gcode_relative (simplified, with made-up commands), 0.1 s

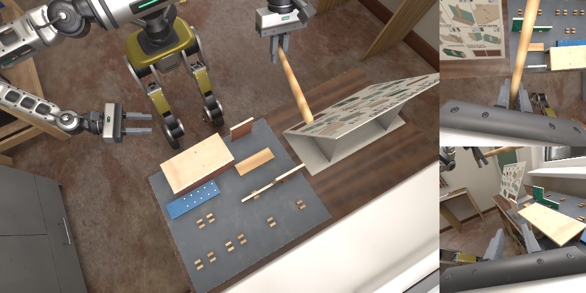R 350 -172 189, 36 88 -30, 93 -38 -1, 36. L 422 226 315, 31 -9 -95, -26 -97 1, 12. Base. Camera 742 -87 806, -33 11 -94, 47 88 -6

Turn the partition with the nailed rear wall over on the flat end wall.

T2 G91 G1 X0.0 Y0.0 Z0.0 A0.0 B0.0 C0.0 S0.0
M100 (base) -2.7 0.0 0.0
